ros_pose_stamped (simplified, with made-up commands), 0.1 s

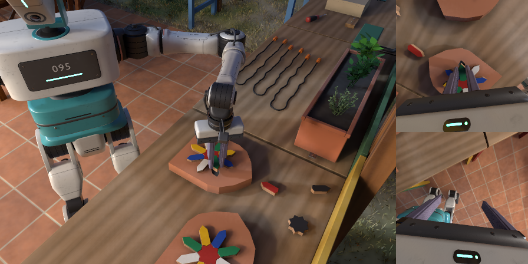R 320 -240 1155, 0 0 -100, 0 -100 0, 128. L 448 356 893, 0 0 -100, -22 -98 0, 21. Base. Camera 984 56 1620, -66 29 -70, 39 92 1
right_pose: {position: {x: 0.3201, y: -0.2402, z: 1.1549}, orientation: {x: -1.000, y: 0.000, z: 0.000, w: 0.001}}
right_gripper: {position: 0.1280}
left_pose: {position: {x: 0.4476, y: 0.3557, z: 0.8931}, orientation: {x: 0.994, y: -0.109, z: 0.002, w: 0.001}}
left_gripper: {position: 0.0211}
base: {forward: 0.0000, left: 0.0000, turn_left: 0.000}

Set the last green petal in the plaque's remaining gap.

right_pose: {position: {x: 0.3200, y: -0.2402, z: 1.1550}, orientation: {x: -1.000, y: 0.000, z: 0.000, w: 0.001}}
left_pose: {position: {x: 0.4495, y: 0.3551, z: 0.8921}, orientation: {x: 0.994, y: -0.108, z: 0.002, w: 0.001}}
left_gripper: {position: 0.0113}
base: {forward: -0.0003, left: 0.0000, turn_left: 0.000}
